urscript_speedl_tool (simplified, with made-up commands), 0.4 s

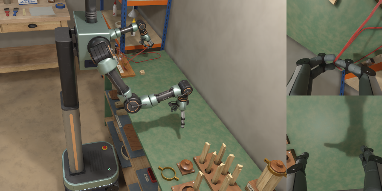R 319 1104 1185, 0 100 0, -28 0 96, 126, tips 0 -75 146, 12 74 147, -12 74 147. L 146 1075 2004, 37 92 13, -78 23 59, 0, tips 0 10 130, 12 -5 131, -12 -4 131. Base. Camera 1246, 6 62 78, 100 -9 0

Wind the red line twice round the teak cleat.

right: speedl(in_tool([0.000, 0.000, 0.000, 0.00, 0.00, 0.00]), a=5)
right: rq_move(0)
right: set_thumb([0.000, 0.000, 0.000])
right: set_index([0.000, 0.000, 0.000])
right: set_middle([0.000, 0.000, 0.000])
left: speedl(in_tool([0.050, -0.022, -0.085, -0.05, -0.04, -1.54]), a=5)
left: rq_move(255)
left: set_thumb([0.000, 0.000, 0.000])
left: set_index([0.000, 0.000, 0.000])
left: set_middle([0.000, 0.000, 0.000])
set_base([0.000, 0.000, 0.000])
